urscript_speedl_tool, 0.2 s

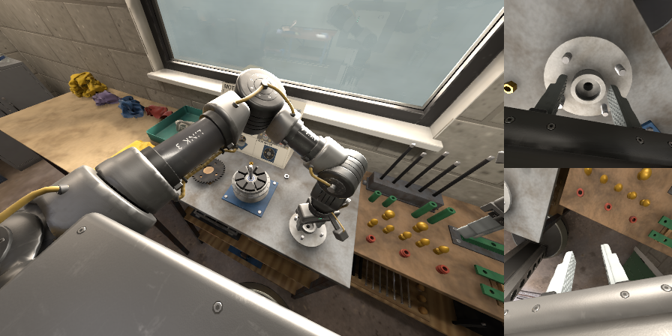R 477 354 136, 0 100 0, 98 0 18, 39. L 194 562 231, 0 100 0, -99 0 -13, 60. Base. Head 22 49. Camera 605, 0 75 66, 100 0 0

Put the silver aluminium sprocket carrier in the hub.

speedl(in_tool([0.000, 0.000, 0.000, 0.00, 0.00, 0.00]), a=5) # right
rq_move(165) # right
speedl(in_tool([-0.002, -0.001, 0.002, 0.00, 0.00, 0.00]), a=5) # left
rq_move(209) # left
set_base([0.000, 0.000, 0.00])
set_head([0.00, 0.00])
